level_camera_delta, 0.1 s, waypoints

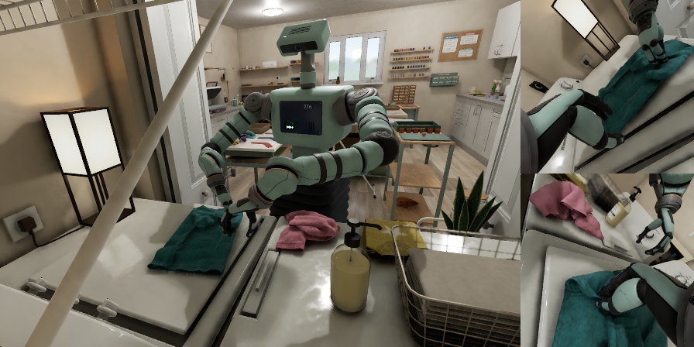R -135 439 761, 2 100 -5, 40 -5 -91, 0, tips 13 31 105, 18 41 105, 3 39 106. L -75 372 566, -10 99 2, 98 11 -18, 35, tips 13 -15 105, 18 -63 106, 3 -63 105. Base. Camera 470, -2 35 94, 100 6 0

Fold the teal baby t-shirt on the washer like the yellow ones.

R498471502500501500501t502521491i498488494m501493496 L499501500500498500499t500501500i500500500m500500500 B500500499
